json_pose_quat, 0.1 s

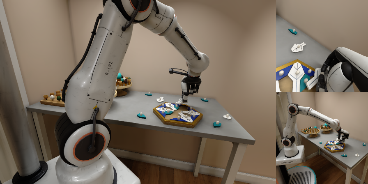R 697 13 64, 5 2 -100, 89 45 5, 0, tips 24 50 155, 26 81 157, 9 62 97, -14 58 87, -30 57 78. Base. Camera -46 -300 361, 68 66 -32, 70 -71 3
{"arm": {"position": [0.697, 0.013, 0.064], "rotation": [0.014, 0.522, 0.852, 0.021], "gripper": 0.000, "thumb": [0.024, 0.050, 0.155], "index": [0.026, 0.081, 0.157], "middle": [0.009, 0.062, 0.097], "ring": [-0.014, 0.058, 0.087], "little": [-0.030, 0.057, 0.078]}, "base": [0.000, 0.000, 0.000]}

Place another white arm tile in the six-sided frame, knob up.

{"arm": {"position": [0.685, 0.003, 0.049], "rotation": [0.006, 0.491, 0.871, 0.022], "thumb": [0.024, 0.053, 0.154], "index": [0.026, 0.078, 0.156]}}
